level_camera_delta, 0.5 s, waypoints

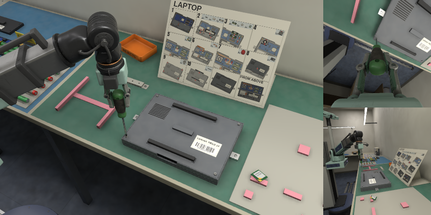R -155 618 592, 0 100 0, 100 0 1, 31. Base. Camera 820, -4 74 67, 100 6 0

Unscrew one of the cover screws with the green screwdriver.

R499501505500339500491 B500500500
